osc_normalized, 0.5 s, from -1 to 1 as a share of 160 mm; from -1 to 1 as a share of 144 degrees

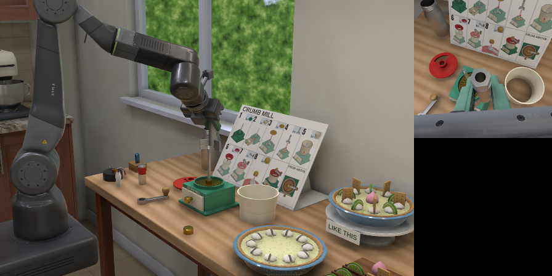R 551 -142 1150, 66 30 -69, 42 -91 0, 21. Base. Camera -329 -1253 1500, 59 76 -26, 79 -61 0

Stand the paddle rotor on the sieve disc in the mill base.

[0.036, 0.050, 0.002, 0.000, 0.000, 0.000, 1.00, 0.000, 0.000, 0.000]
